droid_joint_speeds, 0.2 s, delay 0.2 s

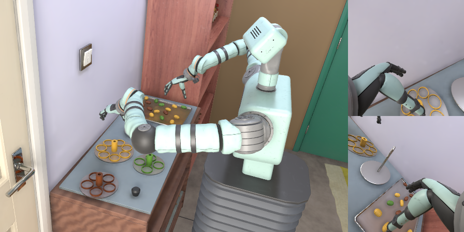R joints 45 103 -56 128 72 -48 67, 420 -363 180, -1 1 -100, 100 7 -1, 81, tips 13 -10 103, 18 89 104, 3 90 105. L joints 78 33 -69 85 65 -68 108, 591 -19 179, 3 -41 -91, -100 -9 1, 81, tips 13 10 103, 18 -89 104, 3 -90 105. Torso joints 281. Base. Camera 94 1142 948, 18 -85 -50, -95 -27 12

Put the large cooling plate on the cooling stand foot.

[-0.29, 0.19, 0.36, 0.13, -0.02, 0.10, 0.06, 0.00, 0.000, 0.000, 0.000, 0.000, 0.000, 0.000, 0.000, 0.000, 0.000, -0.09, 0.00, 0.29, 0.18, -0.04, -0.31, 0.02, 0.00, 0.000, 0.000, 0.000, 0.000, 0.000, 0.000, 0.000, 0.000, 0.000, -0.093, 0.000, 0.000, 0.00]
